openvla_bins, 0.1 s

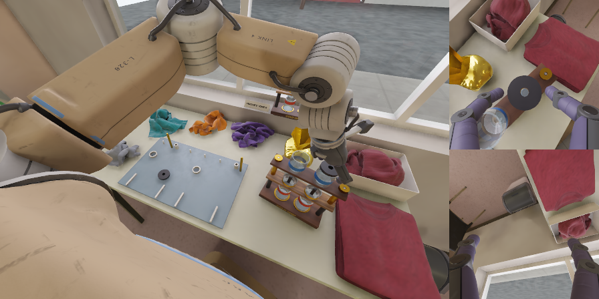R 603 155 202, 32 41 85, -63 -58 52, 126, tips 0 -74 146, 0 74 147. L 282 48 455, 49 48 73, 25 72 -65, 60, tips 0 39 145, 0 -38 146. Base. Head 36 48. Camera 626, 0 -67 -74

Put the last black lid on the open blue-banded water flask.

128 128 128 128 128 128 255 128 128 128 128 128 128 127 124 125 128 128 128 124 128 128 128 128 128 128 128 128 128 128 128
